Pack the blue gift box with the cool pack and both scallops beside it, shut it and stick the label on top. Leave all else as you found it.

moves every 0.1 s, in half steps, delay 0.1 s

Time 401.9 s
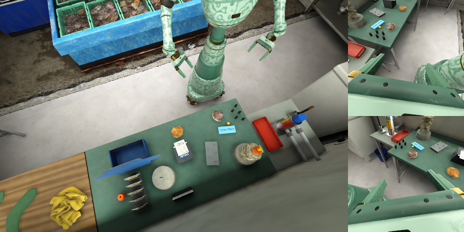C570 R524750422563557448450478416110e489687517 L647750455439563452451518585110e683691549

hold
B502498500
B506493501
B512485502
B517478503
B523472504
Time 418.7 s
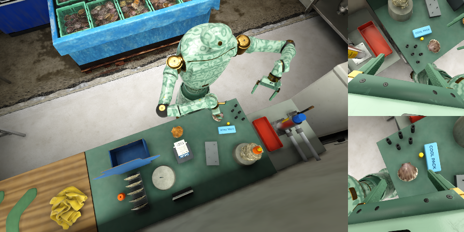C570 R576773357545589506513500401110e480733344 L641749370478587455411500545110e691727451

R499538499e504544490 L501538499e503548491
R500550497501500501500e504554487 L501550499e504554493
R500552500e505556486 L500552500e506554494
R500546503e505552486 L499546501e506552494
R499540501e502548486 L499540501e504548493
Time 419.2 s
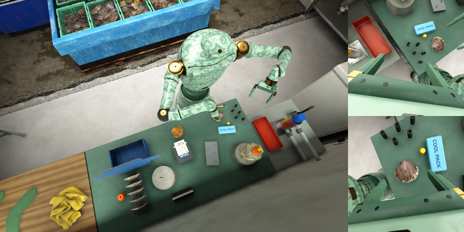C570 R576786357545589507513501401110e480747340 L642762370477587456411500545110e692742449

R500534500e504544484 L499536501e504544493
R499526501499500499500e505540483 L500526503e505542491
Re504528487 L499512504e505532491
hold
hold
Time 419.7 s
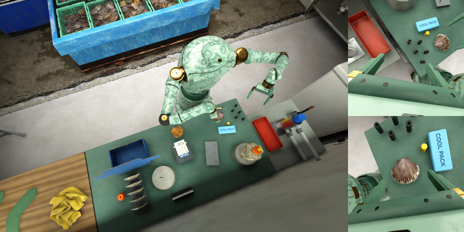C570 R576792356545589506513500401110e481756337 L641768370477587456411500545110e693750447

hold
L500502500500500500500
R501502501
R506514506499502501500
R513532510499504501500
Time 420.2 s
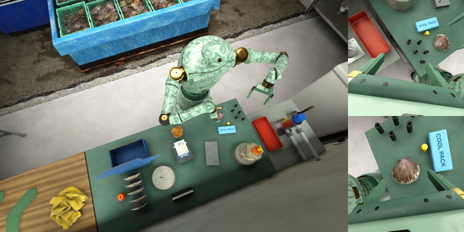C570 R576793357545589506512500401110e482756337 L641768370477587456411500545110e693750447

R520544508500504500500
R523548505
R518542504499502499500
R516532504
R510518501
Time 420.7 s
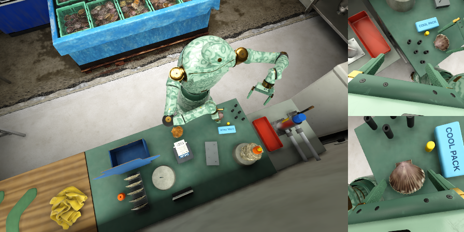C570 R582804358545589504510500400110e487763337 L641768370477587456411500545110e693750447

L500500500
hold
R499500501
R500500503500500500495
hold
R499500501501500501495
R500500500
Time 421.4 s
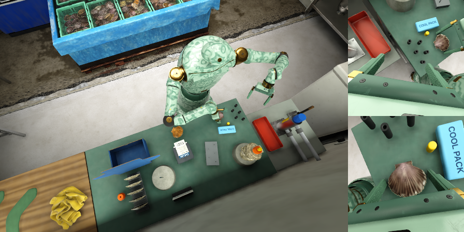C570 R582805359545589504510500400110e488763337 L641768370477587456411500545110e693750447

hold
R499500501500500500495
hold
R500500503500500500495
hold
